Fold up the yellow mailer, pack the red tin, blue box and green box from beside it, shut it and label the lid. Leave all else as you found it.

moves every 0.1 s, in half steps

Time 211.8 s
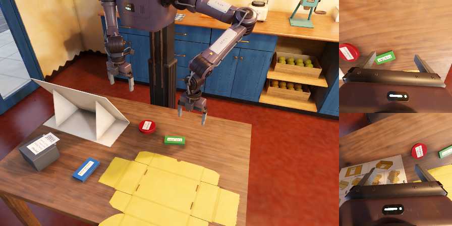C540 R441662489500600500587500450110e420640571 L526687456500600500587500450110e578584498

R500498502 L500498504
hold
Re484498492
R498500504e474498488
Re476498488
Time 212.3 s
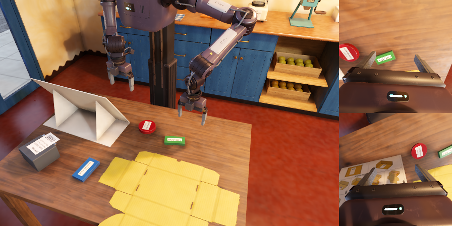C540 R441662489500600500587500450110e417639570 L526687456500600500587500450110e578584498

hold
hold
hold
B501501501
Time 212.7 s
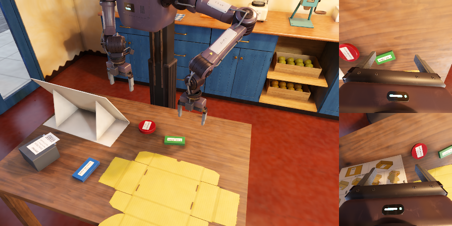C540 R441662489500600500587500450110e415639569 L526687456500600500587500450110e578584498

B504506509
B511514521
B517522534
B523531545
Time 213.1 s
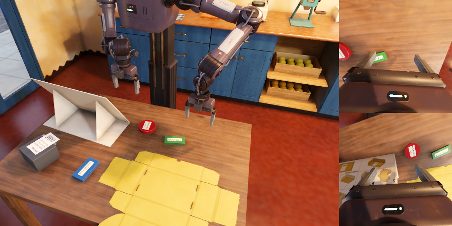C540 R451662479500600500590500457110e419639559 L538686453500600500590500457110e585585498

B528538555
B532544564
B534548570
B535551573
